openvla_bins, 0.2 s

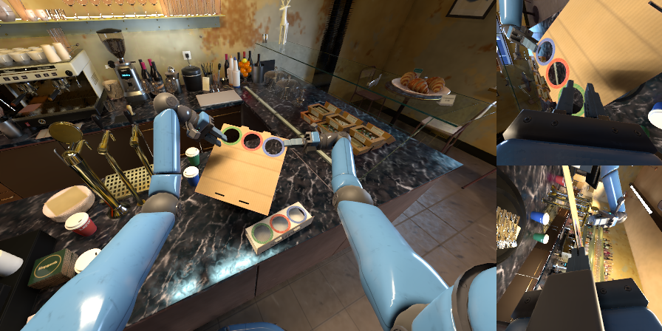R 160 -91 751, -100 5 5, -7 -35 -93, 1. L -107 -99 701, 66 40 63, -73 55 41, 23. Base. Head -5 43. Camera 1716, 0 -73 -69

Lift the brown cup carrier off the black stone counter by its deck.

127 124 125 131 127 125 0 102 142 122 117 137 103 62 128 128 128 128 128
